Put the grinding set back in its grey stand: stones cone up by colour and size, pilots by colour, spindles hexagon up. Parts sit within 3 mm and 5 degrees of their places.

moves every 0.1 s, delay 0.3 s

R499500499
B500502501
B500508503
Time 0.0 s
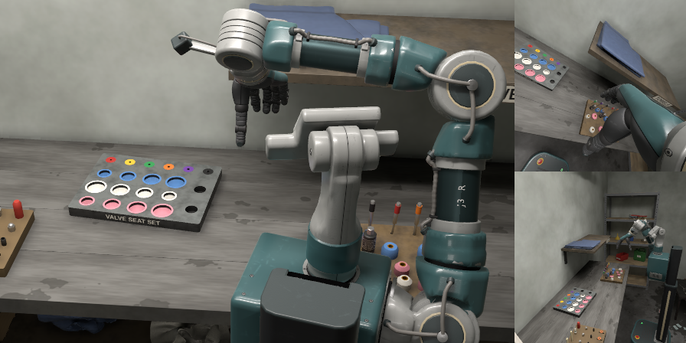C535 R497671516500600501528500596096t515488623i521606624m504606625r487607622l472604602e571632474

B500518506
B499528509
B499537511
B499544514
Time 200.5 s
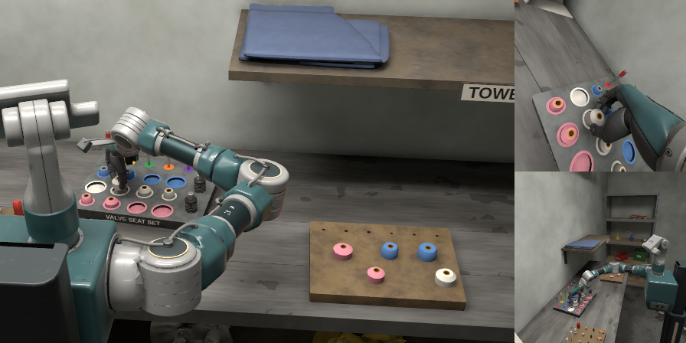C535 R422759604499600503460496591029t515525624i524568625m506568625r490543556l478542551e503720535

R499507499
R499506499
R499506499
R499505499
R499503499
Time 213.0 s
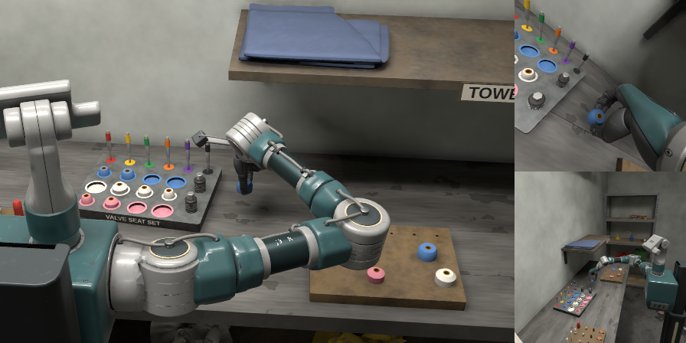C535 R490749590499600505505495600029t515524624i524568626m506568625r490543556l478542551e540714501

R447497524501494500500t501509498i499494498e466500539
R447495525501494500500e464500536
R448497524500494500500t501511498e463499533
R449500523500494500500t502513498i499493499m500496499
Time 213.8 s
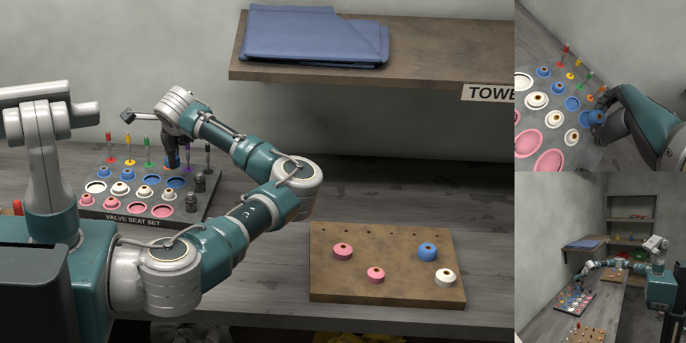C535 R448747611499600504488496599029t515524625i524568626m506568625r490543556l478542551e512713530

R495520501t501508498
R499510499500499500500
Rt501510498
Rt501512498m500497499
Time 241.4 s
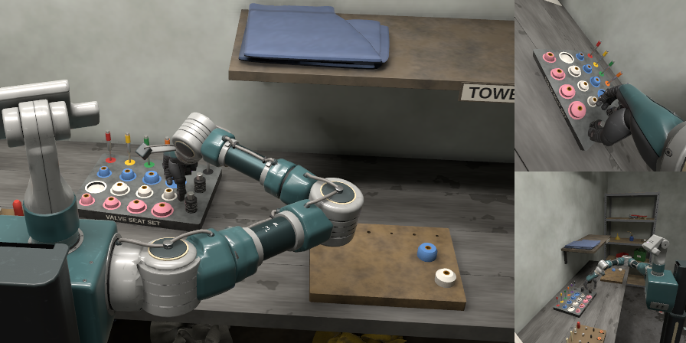C535 R463749580499600504468496595048t516515625i524578626m507578625r490541566l479539560e537712505

R553502485500510500500
R554501485500510499500
R553501486500509499500
R553501486500509500500
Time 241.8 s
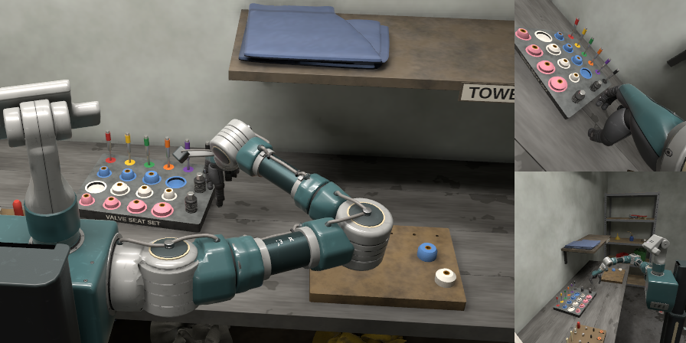C535 R483749575499600504480496598048t516515625i524578626m507578625r490541566l479539560e544712492

R554501486500509500500
R554501485500510499500
R553501485500510499500
R553501485500510500500
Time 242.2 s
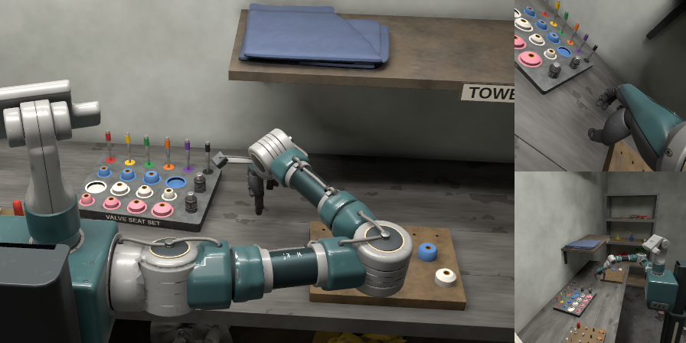C535 R508750569499600504494495600048t516515625i524578626m507578625r490541566l479539560e550710470

R554501486500509500500
R553500486500509500500
R553500486500509500500
R553501486500510500500e499497480
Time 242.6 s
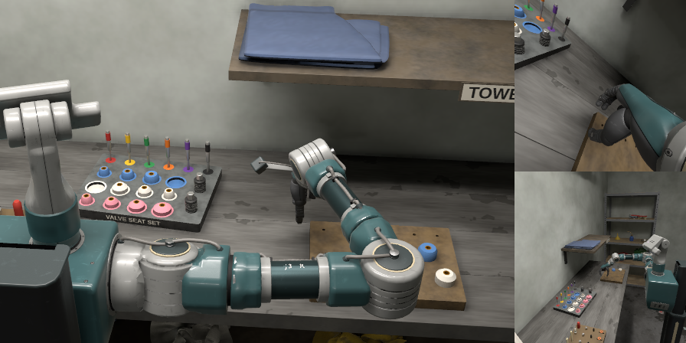C535 R530750563500600505508495600048t516515625i524578626m507578625r490541566l479539560e551707457

R553501485500510499500e499499483
R553501485501510499500e499500486
R553500486501509499500
R553501486500509500500
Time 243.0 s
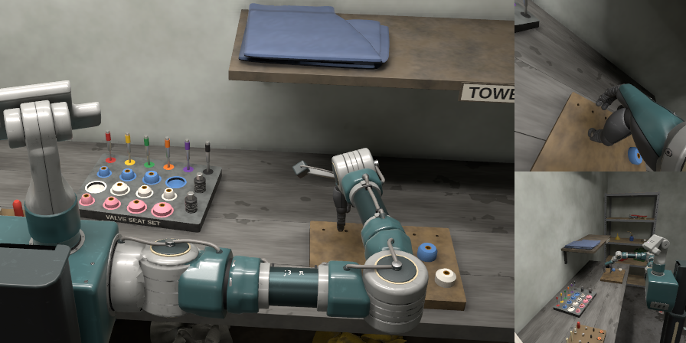C535 R550751558499600505520495598048t516515625i524578626m507578625r490541566l479539560e550705450

R553501486500510500500
R551500486500510500500
R547500487500509499500
R537501489500506499500
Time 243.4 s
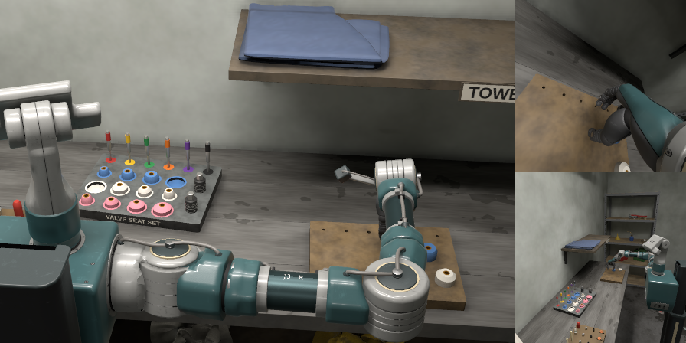C535 R575752552500600505535495594048t516515625i524578626m507578625r490541566l479539560e550705445

R526502492500504500500
R513501496500503500500
hold
hold
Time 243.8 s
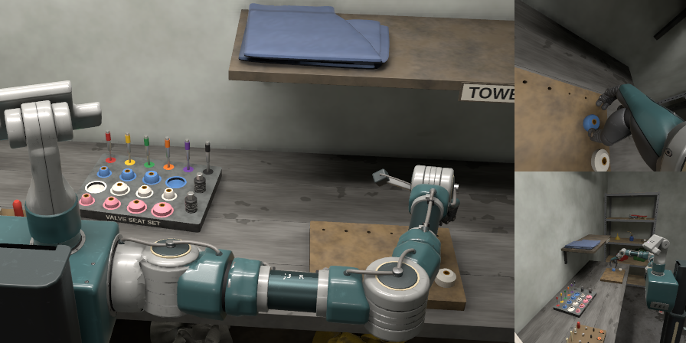C535 R592753547501600505544495590048t516515625i524578626m507578625r490541566l479539560e550705446

hold
hold
hold
R499506499
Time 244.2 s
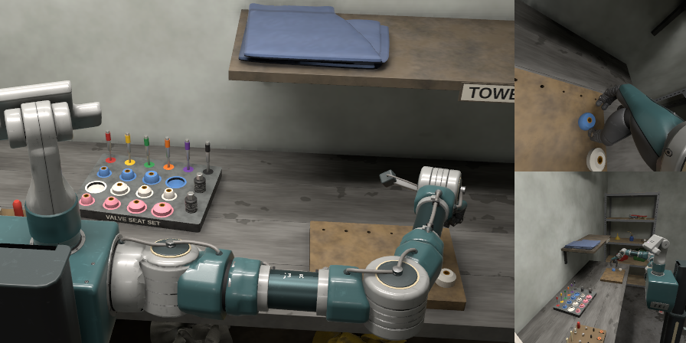C535 R593753547501600505545495589048t516515625i524578626m507578625r490541566l479539560e550705446

R499514499
R499519499
R498518499
R498516499
R498513499
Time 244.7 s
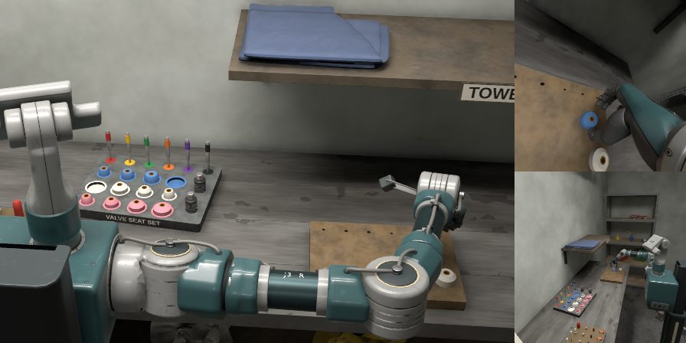C535 R593757547501600505545495589048t516515625i524578626m507578625r490541566l479539560e550705446

R499507499
R499502499
hold
hold
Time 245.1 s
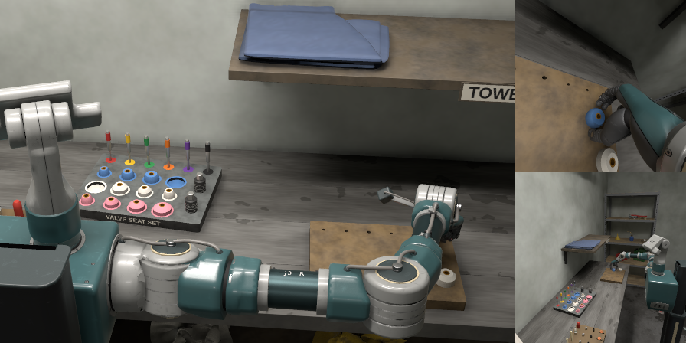C535 R593763547501600505545495589048t516515625i524578626m507578625r490541566l479539560e550705447

hold
Rt499503500i500497500m500497500
Rt499505500i500494500m500495500
Rt500505500m500495500
Rt500505500i500494500m500495500
Rt500504500m500496500
Rt500503499i500497499m500499499
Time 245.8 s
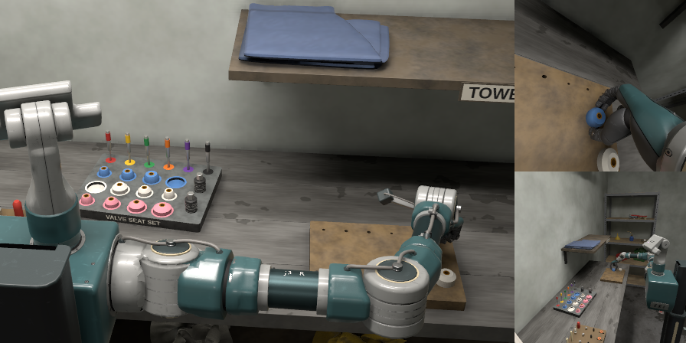C535 R593763547501600505545495589039t515519625i524573626m506573625r490541566l479539560e550705447

Rt501509498i499495499m500497499r500500498l500500498
Rt501516496i499492498m500494498r500500497
Rt502517496i499491498m500493498l501500497
Rt501517497i499490498m499492498r500500497
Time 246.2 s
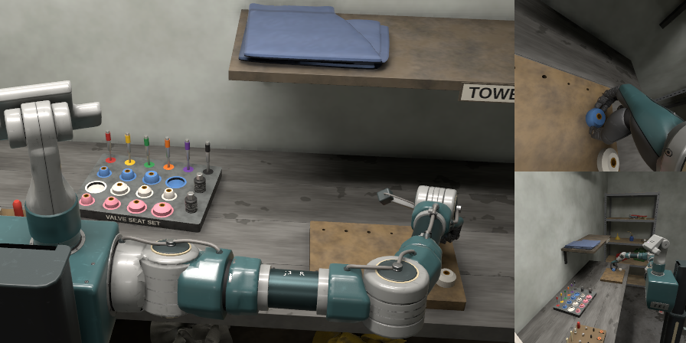C535 R593763547501600505545495589037t515520625i524571626m506571625r490541566l479539560e550705447

Rr500500497l501500498
Rl500500498
Rm500493498r499500497l500500498
R498497499t501514497i499492498m500494498l500500498
